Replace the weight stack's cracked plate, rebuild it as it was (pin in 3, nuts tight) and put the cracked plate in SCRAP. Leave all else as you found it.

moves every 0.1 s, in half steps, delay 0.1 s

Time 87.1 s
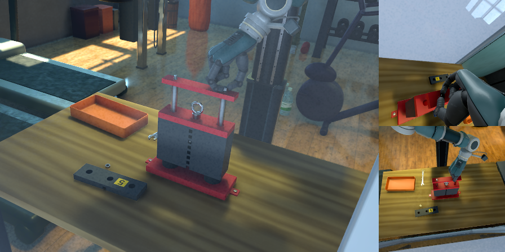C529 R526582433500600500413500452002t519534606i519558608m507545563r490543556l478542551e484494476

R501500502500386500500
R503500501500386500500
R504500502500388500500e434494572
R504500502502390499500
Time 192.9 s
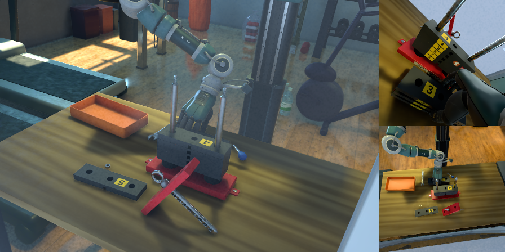C529 R515637471492600505450500413056t516511625i521581626m504584626r488585621l472592608e464547515

Rt500494500m500502500r500503500l500503499
Rt499500500r500498500
Rl500498501
Rt500502500l500497501
Rl500496502
Rl500496501
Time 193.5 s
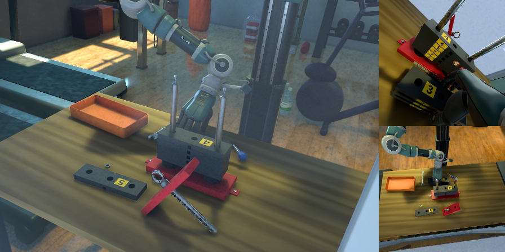C529 R515637471492600505450500413067t515506625i521587626m504588626r488588621l472594607e464547515

Rl500497501
R503490501l500498501
R503474501
R505452497e489478497
R514432491e488470489
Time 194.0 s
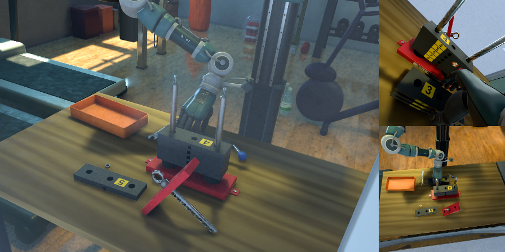C529 R515635471492600505450500413066t515506625i521587626m504588626r488588621l472591609e463546515

R523412483e492466479
R535394476e497464469
R540384466e502460458
R537382458e505454452
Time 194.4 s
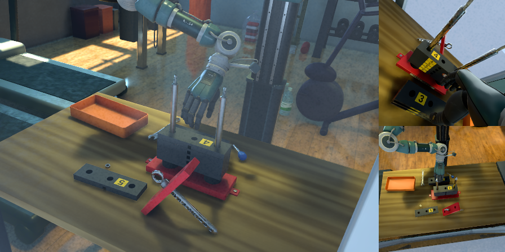C529 R519617467492600504450500414066t515506625i521587626m504588626r488588621l472590609e462539511

R523388446e501448457
R501398433e495442470
R475416426e486442490
R456436426e478446507
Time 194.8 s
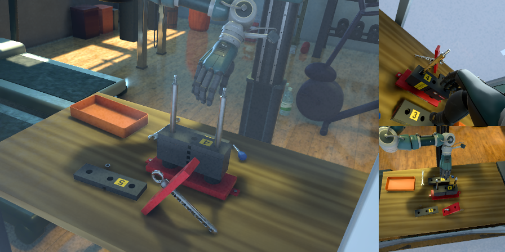C529 R523591454492600505450500414066t515506625i521587626m504588626r488588621l472590609e462525501

R450458435e480456513
R456476449
R471498469
R489520486
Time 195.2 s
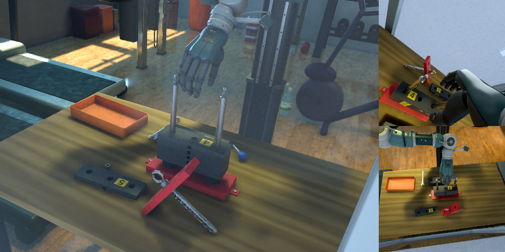C529 R513583442492600505450500414066t515506625i521587626m504588626r488588621l472590609e459519503

R498544497
R503570501
R504592502e511546503
R503606501e516548499
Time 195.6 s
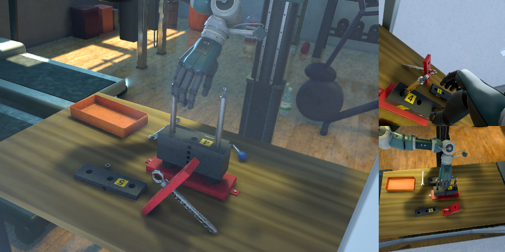C529 R511592440491600505450500414066t515506625i521587626m504588626r488588621l472590609e460524504

R503606501e517550501
R504592502e517546501
R502570503e514536503
R503546501e508522502
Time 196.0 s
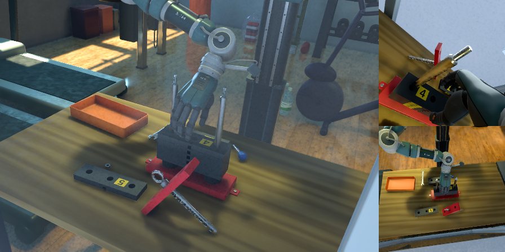C529 R511614440491599505450500413066t515506625i521587626m504588626r488588621l472590609e463534503

R504526502500498500500
R503510501
hold
hold
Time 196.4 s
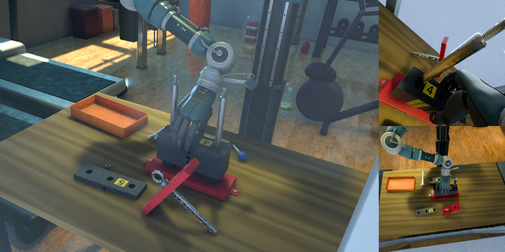C529 R511621440491600505451500413066t515506625i521587626m504588626r488588621l472590609e465538503

hold
Rt500504500i500496500m500495500r500495500l500496500
hold
Rt500504500i500496500m500495500r500495500l500496500
Rt500504500i500496500m500495500r500495500l500495500
Ri500495500m500495500r500495500l500495500
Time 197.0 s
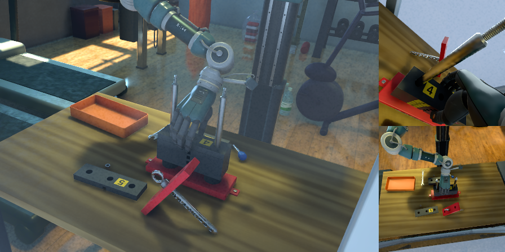C529 R511621440492600505451500413057t515510625i521583626m504582626r488583621l472585609e465538503

Rt500504500m500498500r500500501l500495500
Rt500499500i500495500m500500499r500501500l500495500
Ri500495500l500495500
Rt500505499i500497499m500497499r500499500l500497500
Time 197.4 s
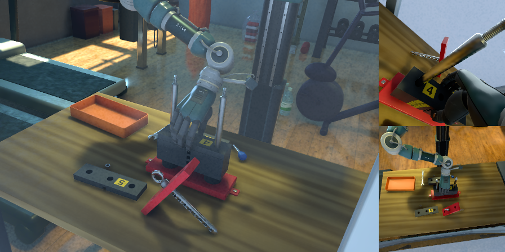C529 R511621440491600505451500413054t515511625i521578626m504581625r488582622l472576609e465538503

Rt501518497i500491498m500494499r500498500
Rt502529494i500485497m500491498r500496500
Rt502531493i500483497m500490498r500495499
Rt502531493i500482497m500488498l500499500
Rm500487498l500498500
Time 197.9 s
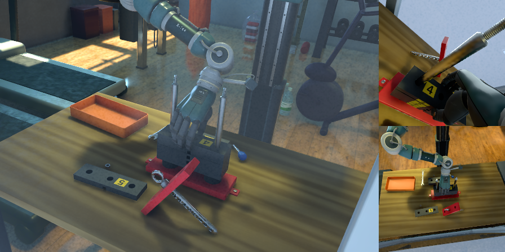C529 R511621440491600505451500413049t516515624i521577625m504580625r487581621l472576609e465538503

hold
Rr500495500
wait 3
R504486502
R504474502
R503456501
R503440501
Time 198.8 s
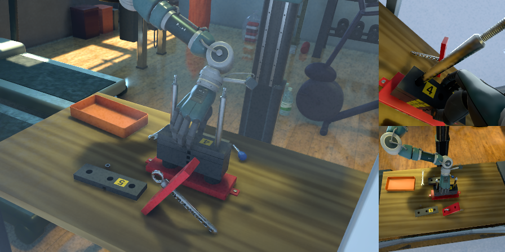C529 R511620440491599505451500413049t516515624i521577625m504580626r487581622l472574609e465537504

R504424500e487466499
R504426500e488462496
R504432500e489466497
R504440502e490470499
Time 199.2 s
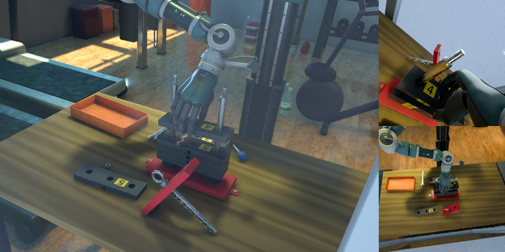C529 R511608440492600505451500413049t516515624i521577625m504580626r487581622l472574609e462531504

R506440501e492472498
R504438500e492470498
R503438501t500531493e493472500
R503436501t502532492m500488497r500496499e493470500
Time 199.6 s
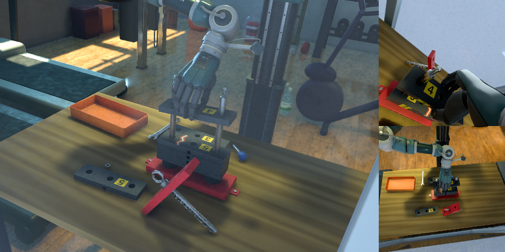C529 R511597440492600505451500413049t516515624i521577625m504580626r487581622l472574609e460526504

R506438501e493472500
R504440500e494472499
R504436500e493468500
R506430501e493464500
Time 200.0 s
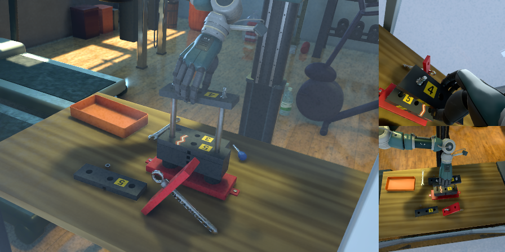C529 R511586440492600505451500413049t516515624i521577625m504580626r487582622l472574609e459521504

R507428503e494462499
R510434505e496466498
R521444515e500476496
R529462531e499490498
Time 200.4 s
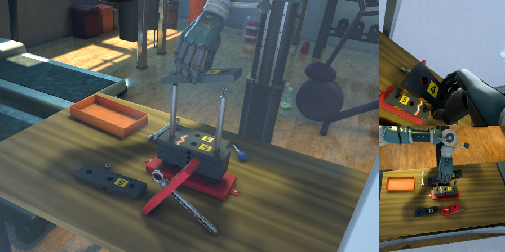C529 R511573441492600505450500413049t516515624i521577626m504580626r487579621l472574609e457514504

R537486548e501500497
R535512556e502512499
R525548558e501534509
R515570554e501548516
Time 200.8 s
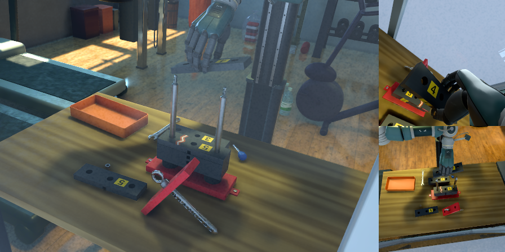C529 R518571449492600505450500413049t516515624i521577626m504581626r487578621l472574609e458514503

R508590550e499554522
R503594543e500550523
R498598539e501550528
R496598535500502500500e501548528
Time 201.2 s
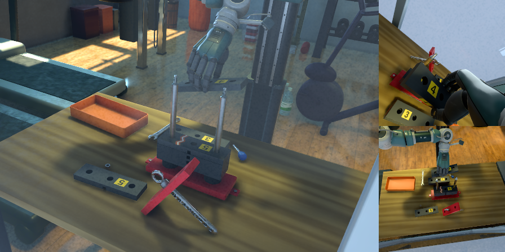C529 R519590460492600505450500413049t516515624i521577626m504580626r487578621l472574609e459526506

R494598535e504546528
R491596531e505542527
R490594530e506538525
R492588524e508536521
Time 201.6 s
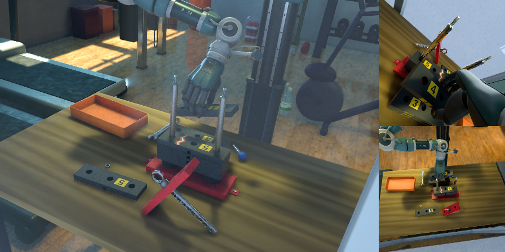C529 R517613467492600505450500414049t516515624i521577626m504580626r487578621l472574609e460537512

R495568518e510528515
R497548511e508520509
R500530504e505512504
R501518502t501531492i499480496r501499501e504508502
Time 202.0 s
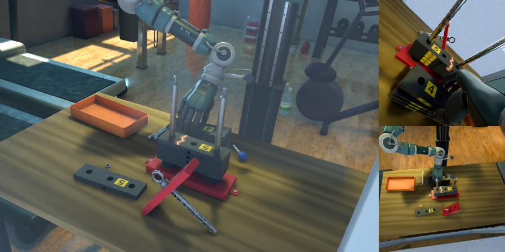C529 R515630471491599505450500413049t516515624i521579626m504580626r487578620l472574609e462544515

R501510502e504504502
Re501500502
hold
hold
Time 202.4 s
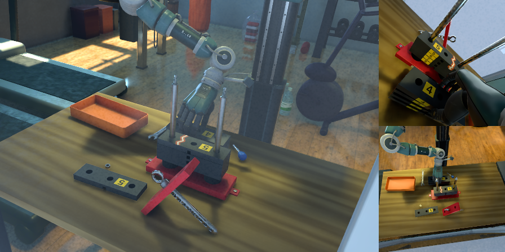C529 R515631470490599504450498413049t517514624i521578626m504579626r487577620l472574609e463544514

hold
hold
R503512508t499521496i499487498m501493498
Rt500505500i500497500m500498500r500500501
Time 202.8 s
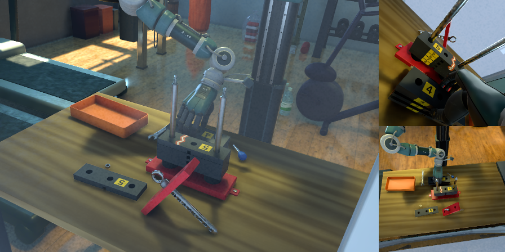C529 R515631470490599503450498413049t517515624i521578626m504580626r487577620l472574609e463545514

Rt500499500i500501500m500501500r500501500l500501500
Rt500499500i500501500m500501500l500502500
Rt500499500i500502500m500502500r500503501l500503500
Ri500503500m500503500r500504501l500503500
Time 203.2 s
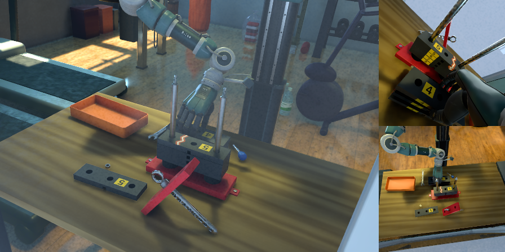C529 R515632470490599503450498413054t517511625i521580626m504581626r487577619l472575609e463545514

Rt499495500i500507500m500507500r500507501l500509500
Rt499493500i500511500m500507500r500509501l501511500
Rt499495499i500510499m500503499r500506501
Rt499499500i500503500
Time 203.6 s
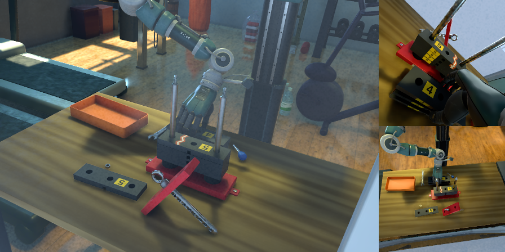C529 R515633471492600504450500413065t516506625i521587626m504587626r487586621l472585609e463545515

Rt499501500i500498500l500502500
hold
Ri500497500
Rt500501500
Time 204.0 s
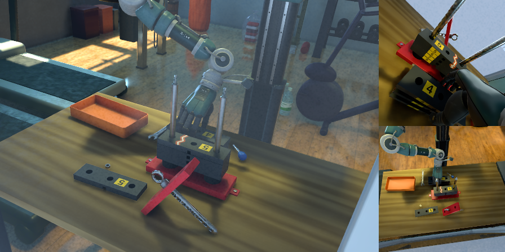C529 R515633471492600505450500413067t515505625i521588626m504587625r487588621l473590609e463545515

hold
R503494501
R503480501498500501500
R503464498498500504500
R506448491
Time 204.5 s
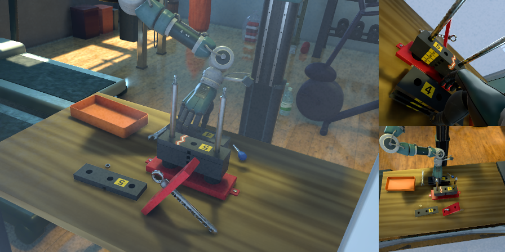C529 R515630471491600504450499413066t515506625i521587626m504587625r487588621l473589609e462544515

R512436485e491472486
R523420476e496468474
R534406467e501466464
R539396461e506466456
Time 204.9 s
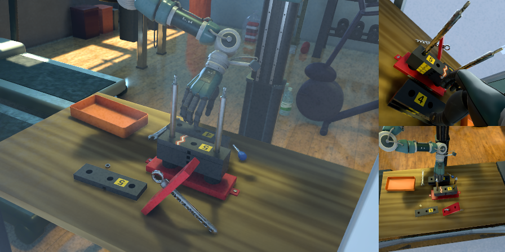C529 R518615467491599504450499413066t515506625i521587626m504587625r487588621l473589609e461539512

R536394456e506460454
R520402450502500499500e502450461
R498414440501500497500e493446478
R473428434e483446496
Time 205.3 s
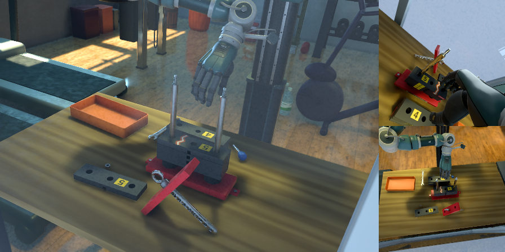C529 R523594456491600504450499414066t515506625i521587626m504587625r487588621l473589609e463531502

R457444432e479452508
R454462442e481464514
R461480456e487476513
R476498473500500500500
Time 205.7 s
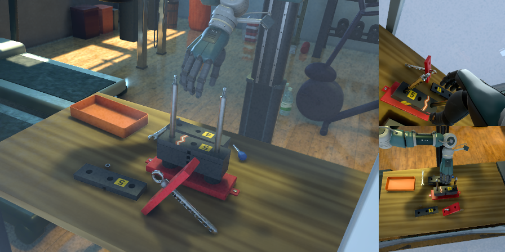C529 R514583443492600505450500414066t515506625i521587626m504587625r487588621l473589609e459521503

R489516486
R497540495
R500562500
R504584502e510540501
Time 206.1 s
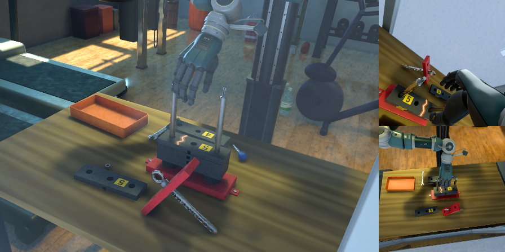C529 R511589440492600505450500414066t515506625i521587626m504587625r487588621l473589609e459521504

R504598502e514546500
R503606501e517552501
R503604501e520552502
R504588502e519544500
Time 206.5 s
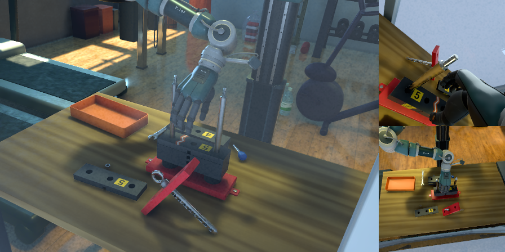C529 R511610440492600505450500413066t515506625i521587626m504587625r487588621l473589609e462531504

R504568502e514532500
R504546502
R501530502
hold
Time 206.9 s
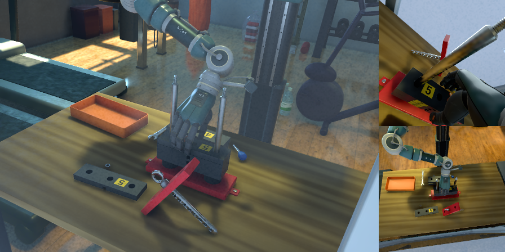C529 R511624440492600505450500413066t515506625i521587626m504587625r487588621l473589609e466539503

R503502501
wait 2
Rt500503500i500497500m500496501r501495501l500498500
Rt500505500i500496500m500495501r501494501l500496500
Ri500496500m500495500
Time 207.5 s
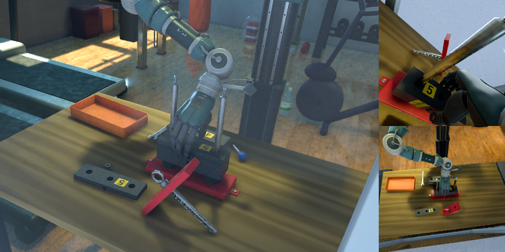C529 R511625440492600505450500413065t515507625i521586626m504586625r487587621l473589609e466540504

Rt500504500i500496500m500495500r500495500l500496500
Rt500504500i500495500m500495500r500500499l500495500
Rt500504500i500495500m500499500
Rt500499500i500495500m500501500r500501500l500496500
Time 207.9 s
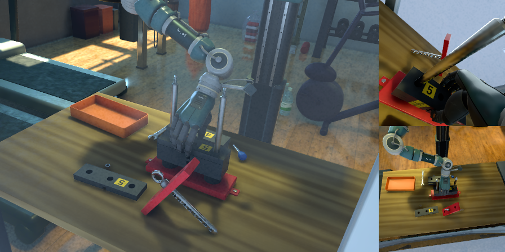C529 R511625440492600505450500413054t515511625i521581626m504581626r488582622l473583609e466540504

Ri500498500l500496500
Rt500509499i500496499m500496499r500499500l500496500
Rt501522497i500489498m500492498r500497500
Rt502532493i499483497m500490498r500496500
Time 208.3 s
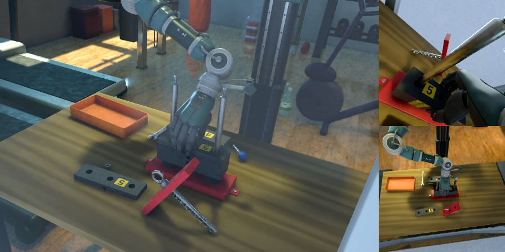C529 R511625440492600505450500413052t515513624i521578625m504581625r488583621l473577609e466540504

Rm500490498r500496500
Rt502531493i500482497m500488498r500495500l500498500
hold
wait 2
R504486502
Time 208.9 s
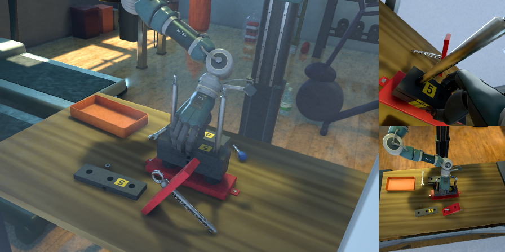C529 R511625440492600504450500413049t516515624i521577625m504580625r488582622l473575609e466540504

R504474502
R503456501
R503440501
R504434500e485464498
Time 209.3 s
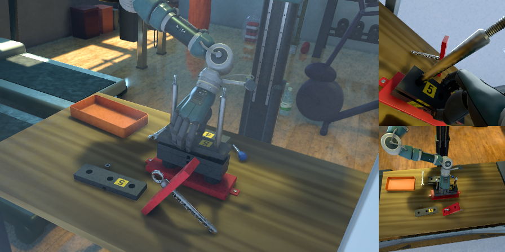C529 R511620440492600505450500413049t516515625i521577625m504581626r488582622l473575609e465539504

R504428500e488464496
R504430500e487468499
R503434501e488472500
R503440501e490472499
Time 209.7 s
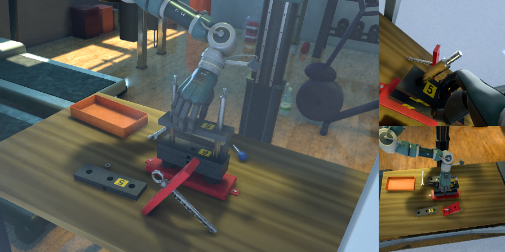C529 R511607440492600505450500413049t516515625i521577626m504581626r488582622l473575609e462532504

R504440500e492470498
R504440502e492470498
R504440502e492468498
R503440501e491472501
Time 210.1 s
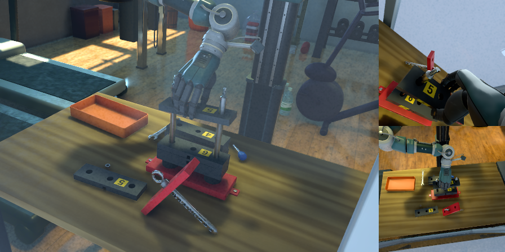C529 R511596440492600505450500413049t516515625i521577626m504581626r488582622l473575609e460527504

R503440501e493470500
R504440502e493470500
R506438501t500531492r500495499e493470500
R506432501e493466500
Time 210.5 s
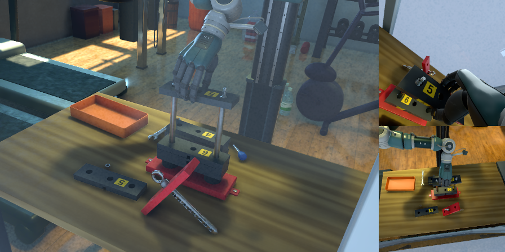C529 R511585440492600505450500413049t516515625i521577626m504580626r488582622l473575609e458521504

R503428501e494468501
R498438504e489472509
R489456509e486478518
R469466522e478476537
